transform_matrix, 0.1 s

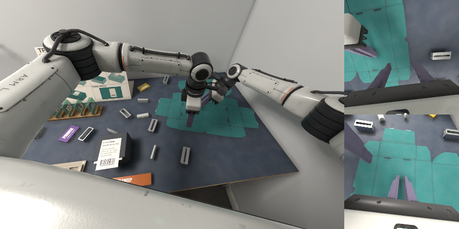R 610 -35 19, 1 47 -88, 100 -2 0, 16. L 474 3 80, 7 0 -100, -100 -5 -7, 76. Base. Head 12 52. Camera 143 15 510, 60 13 -79, 21 -98 0
right matrix: 0.018 1.000 0.007 0.610 0.881 -0.019 0.472 -0.035 0.472 -0.002 -0.882 0.019; gripper: 0.016
left matrix: 0.051 -0.996 0.074 0.474 -0.999 -0.051 0.002 0.003 0.001 -0.074 -0.997 0.080; gripper: 0.076
base: 0.000 0.000 0.000
head: 0.209 0.909

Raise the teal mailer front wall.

right matrix: 0.021 1.000 0.005 0.605 0.882 -0.021 0.471 -0.036 0.471 -0.005 -0.882 0.008; gripper: 0.000
left matrix: 0.051 -0.996 0.074 0.474 -0.999 -0.050 0.002 0.003 0.002 -0.074 -0.997 0.080
head: 0.207 0.907
